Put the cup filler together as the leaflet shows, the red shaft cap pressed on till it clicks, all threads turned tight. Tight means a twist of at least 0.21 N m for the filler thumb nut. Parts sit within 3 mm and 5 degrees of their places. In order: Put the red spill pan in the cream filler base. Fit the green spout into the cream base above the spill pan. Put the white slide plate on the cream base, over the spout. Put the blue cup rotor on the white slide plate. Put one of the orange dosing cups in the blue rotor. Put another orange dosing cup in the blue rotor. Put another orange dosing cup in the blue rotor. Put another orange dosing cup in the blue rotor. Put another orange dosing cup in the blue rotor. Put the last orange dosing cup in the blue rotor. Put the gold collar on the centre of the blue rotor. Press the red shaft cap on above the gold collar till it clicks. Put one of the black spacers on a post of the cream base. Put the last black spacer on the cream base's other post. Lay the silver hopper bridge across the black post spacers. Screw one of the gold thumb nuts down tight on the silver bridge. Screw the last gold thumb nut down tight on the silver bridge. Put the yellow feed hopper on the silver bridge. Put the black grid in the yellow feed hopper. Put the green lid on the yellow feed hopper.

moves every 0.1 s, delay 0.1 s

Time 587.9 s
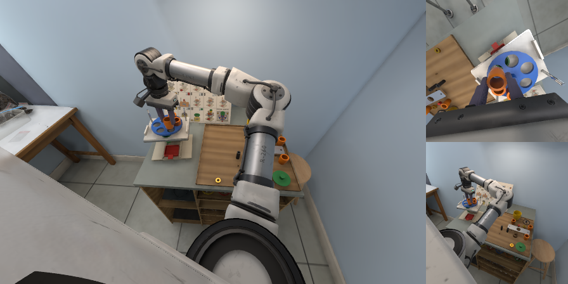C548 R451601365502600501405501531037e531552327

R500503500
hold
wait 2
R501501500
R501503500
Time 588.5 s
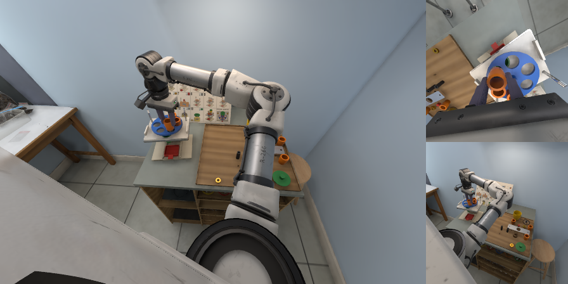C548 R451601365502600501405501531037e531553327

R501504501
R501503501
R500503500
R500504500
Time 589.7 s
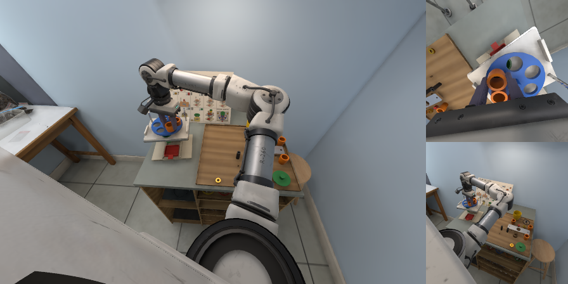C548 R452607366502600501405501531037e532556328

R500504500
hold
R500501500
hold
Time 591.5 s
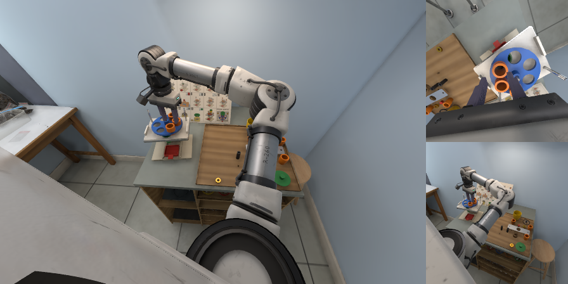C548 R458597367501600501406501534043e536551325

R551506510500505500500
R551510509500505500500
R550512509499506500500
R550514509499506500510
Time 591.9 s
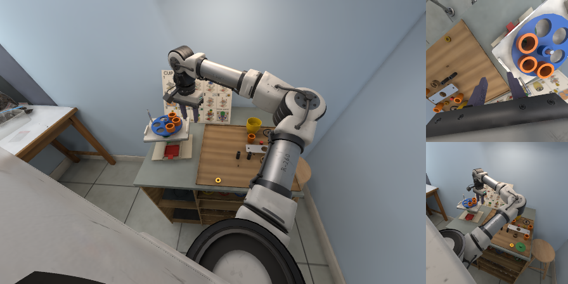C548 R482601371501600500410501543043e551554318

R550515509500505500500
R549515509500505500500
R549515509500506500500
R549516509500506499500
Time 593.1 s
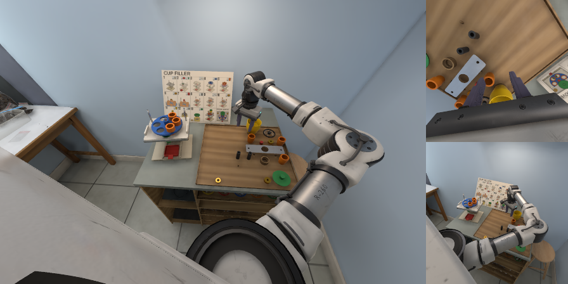C548 R544625382501600500422501563053e576568299

R530523506500504500500
R520521504500503500500
R510518502
R503513501
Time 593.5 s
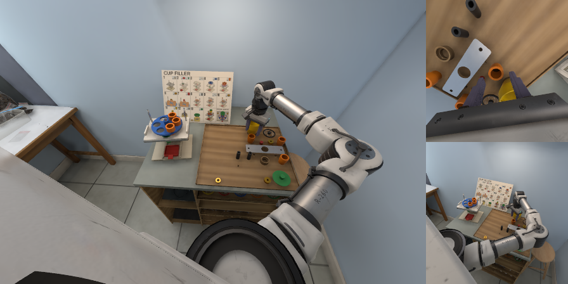C548 R551633383501600499425501566053e578572298

R500507500
R499503500
hold
hold
hold
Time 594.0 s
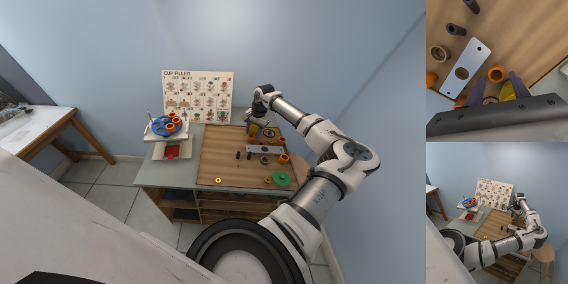C548 R551635383501600500425501566053e578573298

R500506499
R501512498
R501515498
R500515500
R500512500
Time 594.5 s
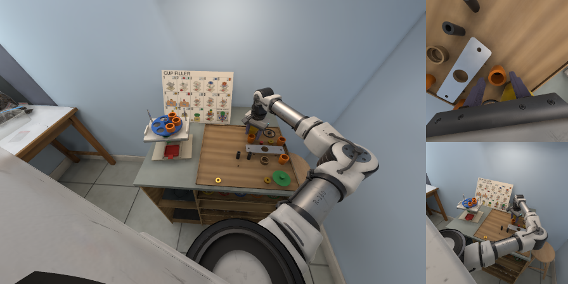C548 R551641383501600500425501566053e578576297

R500508500
hold
R500501500
R500500500500501500477
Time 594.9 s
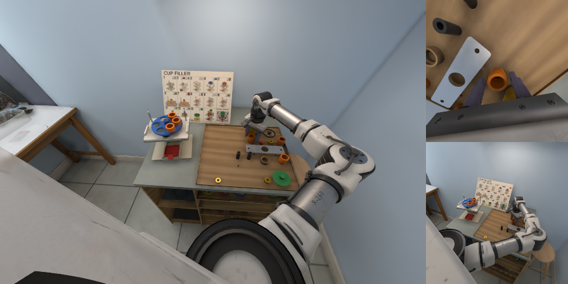C548 R551643383501600500425501566053e578577297

hold
R500500500500500500500
hold
hold
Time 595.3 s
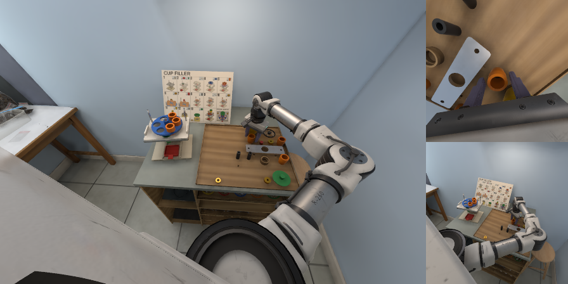C548 R551643383501600500425501566038e578577297

hold
hold
hold
R500493500500500500490
R498485500
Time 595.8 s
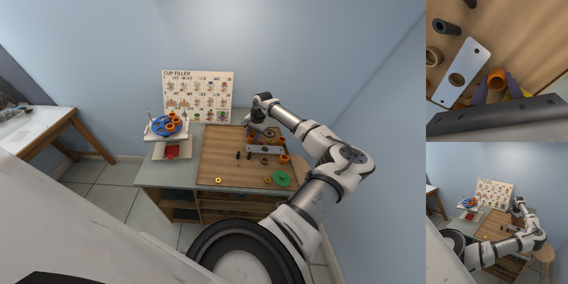C548 R551641383501600500425501566038e578577297

R491478498
R483476497500501500500
R474472496
R466471494499501500500
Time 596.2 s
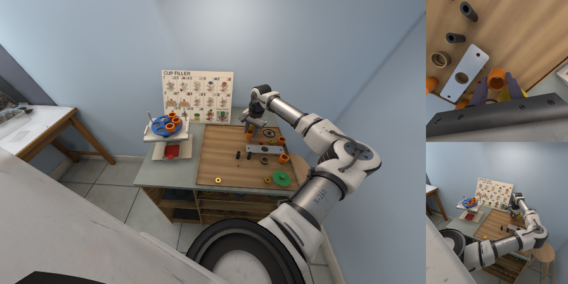C548 R543630381501600500426501567038e577571298

R461470493500501500500
R458470493500501500500
R457470493500502500500
R456472492
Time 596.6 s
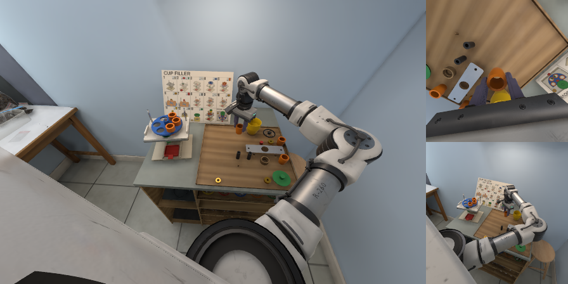C548 R525617378502600500427501569038e573564302

R456473492499501501500
R456473493500501501500
R455474493500502500500
R454475492
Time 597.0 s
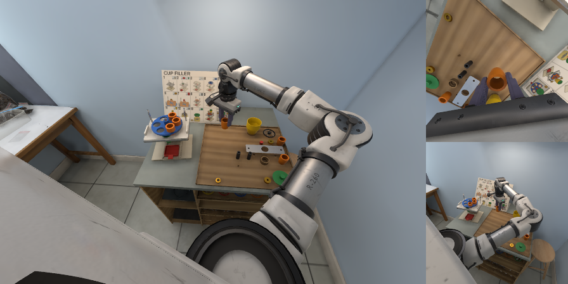C548 R508607376501600500429501570038e566557308

R454477492500501500500
R454477492500501501500
R453478492500501501500
R452479492500502500500
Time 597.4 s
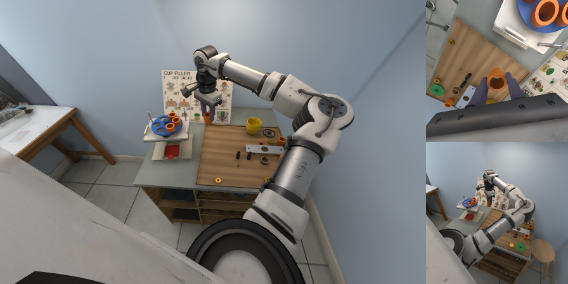C548 R485596372501600500430501571038e555551314

R452481492
R452483492500501501500
R451485492500501501500
R450488492
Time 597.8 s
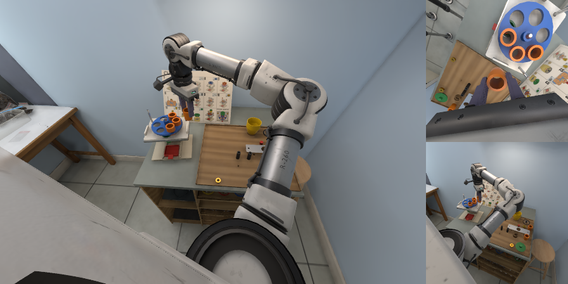C548 R467589369501600500431500573038e541546321

R449493492500502500500
R450499492
R456510493
R465519494500501501500
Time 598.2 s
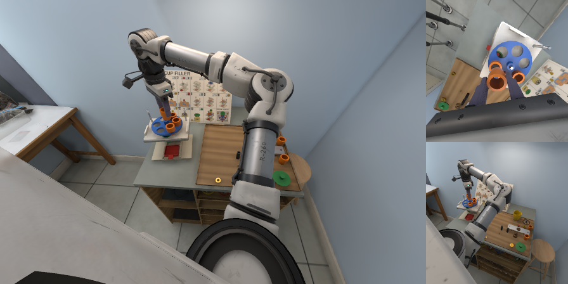C548 R444591365501600500433501574038e525545326

R478525496
R489525498500501500500
R496520499
R499513500
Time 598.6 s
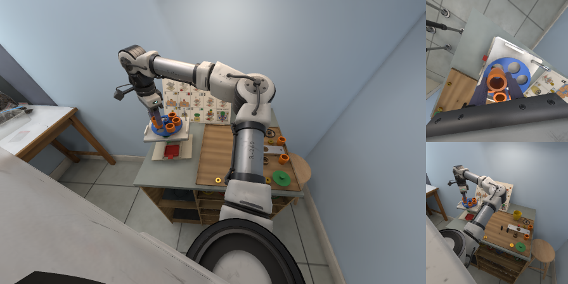C548 R440600364501600500434501575038e521549329

R500507500
hold
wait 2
R500501500
R501503501
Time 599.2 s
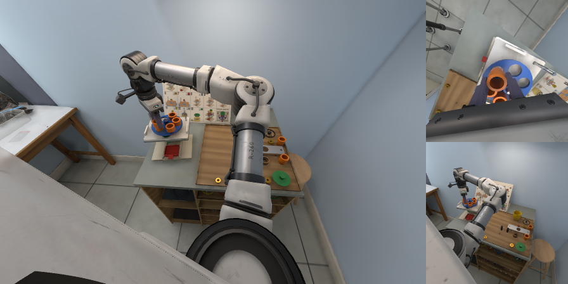C548 R440601364501600500434500575038e522550329

R501504501
R500504500
R500504500
R500504500
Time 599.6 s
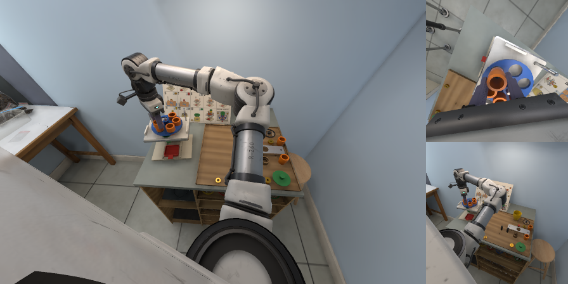C548 R440603365501600500434501575038e522551329

R500504500
R500504500
R500505500
R500506500
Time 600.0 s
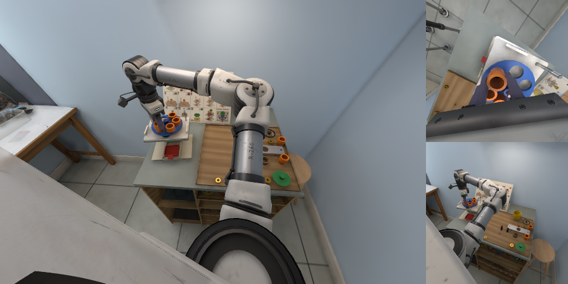C548 R440605365501600500434501575038e522552329

R500506501
R500506501
R500506500
R500506499
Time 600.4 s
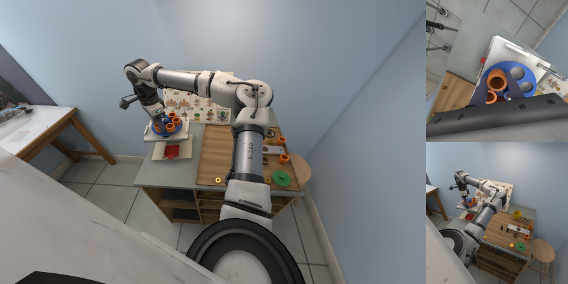C548 R440607365501600500434500575038e522553330

R500505500
hold
hold
hold
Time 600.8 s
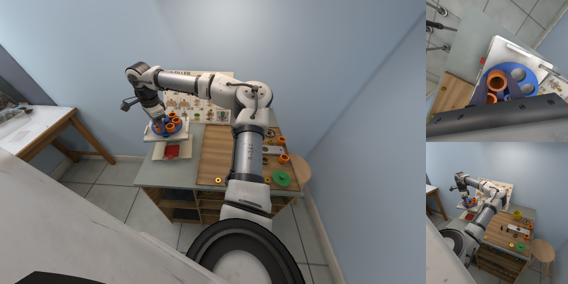C548 R440609365501600500434501575038e522553330

hold
R500501500501500500510
R500501500501500500505
hold
R500500500
R500496500
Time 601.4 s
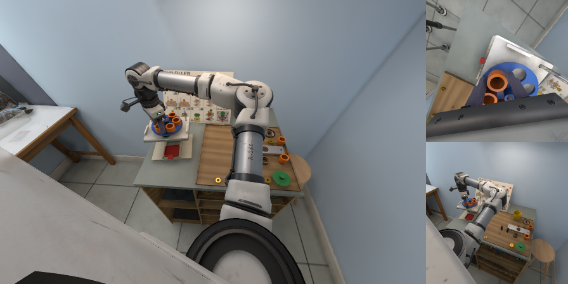C548 R440609365501600501434500575048e522553330

R500487500
R502478500
R506471499500501500500
R517473498500503500500
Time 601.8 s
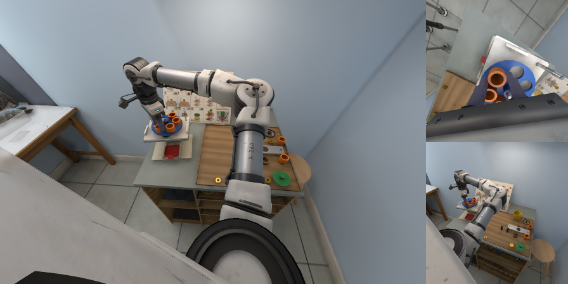C548 R441600365501600501434500575043e523549328

R535484496499505500500
R548496495500506500500
R554503494500507500500
R554506493500507500500
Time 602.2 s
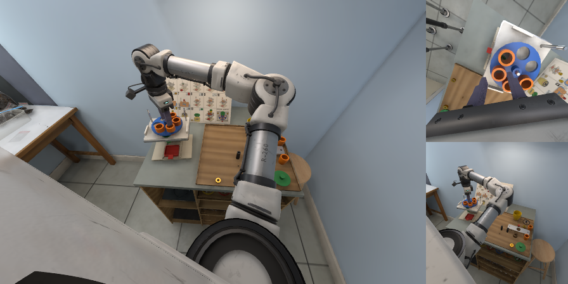C548 R456597363501600501440500580043e539547322

R554508494499507500500
R554509494499507500510
R554509494500507500500
R554510493500507500500
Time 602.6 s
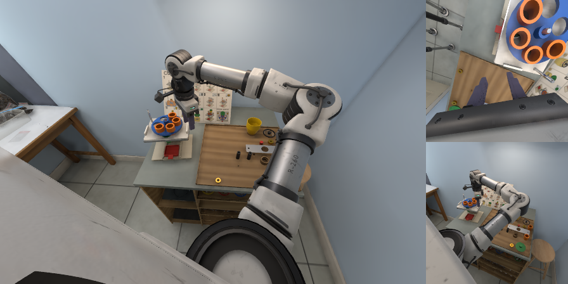C548 R480600360500600501448500586043e558549311

R553511494499507500500
R553511494499506499500
R553512494500506499500
R553512494500507500500
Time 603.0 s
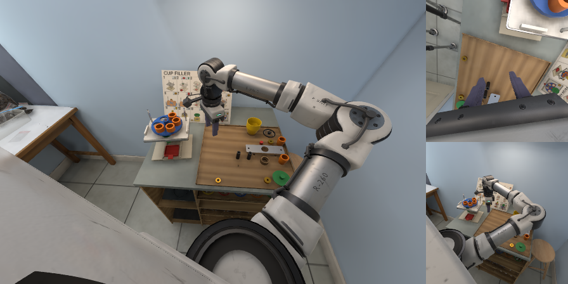C548 R505605357501600501458500591053e573553298

R553512494500507500500
R553513494500507499500
R553513494500507499500
R553513494500507500500
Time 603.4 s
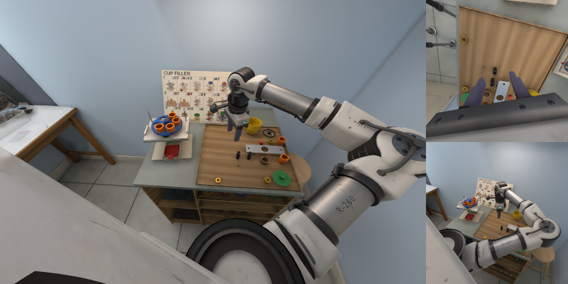C548 R528611354501600501468500595053e584557283

R553514494500507500500
R553515494500507500500
R552515495500507500500
R552516495500507500500
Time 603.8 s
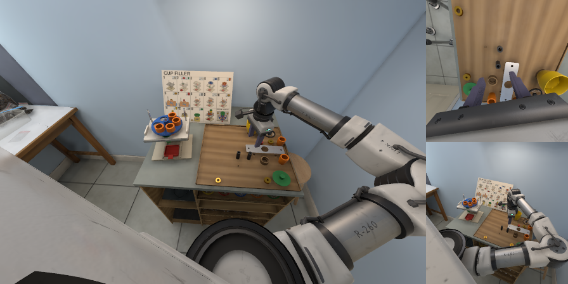C548 R551617351500600500478500597053e590562270

R552517494500507499500
R551518494500507499500
R548518495500507500500
R543519496500506500500
